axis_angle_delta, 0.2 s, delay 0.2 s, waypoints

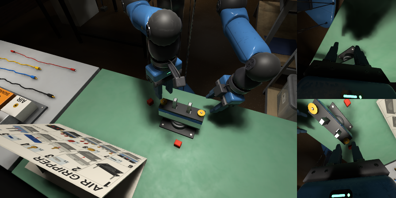R 578 -10 1024, 0 0 -100, 62 -79 0, 33. L 547 175 925, -14 -31 -94, 97 17 -20, 50. Base. Camera 913 6 1433, -59 -13 -80, -10 99 -8

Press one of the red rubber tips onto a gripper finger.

right position: -1.9 -1.2 -3.0; rotation: 0.69 -0.71 0.14 11.1; gripper: 5.4
left position: 0.0 0.0 0.0; rotation: 0.83 -0.55 0.09 0.3
base: 0.0 0.0 0.1
